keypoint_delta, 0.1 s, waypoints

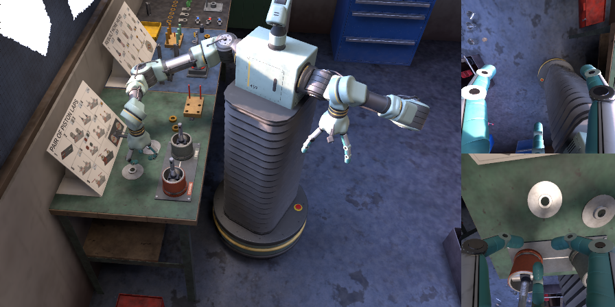R -334 1269 1141, 1 100 -1, 65 0 76, 47, tips 0 -33 135, 27 15 133, -27 15 133. L 346 1005 970, 0 100 0, -98 0 -21, 142, tips 0 82 147, 71 -41 147, -71 -41 147. Base. Camera 1390, 1 73 68, 100 -2 0

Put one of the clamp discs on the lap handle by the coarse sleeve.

R461533517492499517508499485t500502500i497499498m503498498 L502501499498498500498500500 B500500500
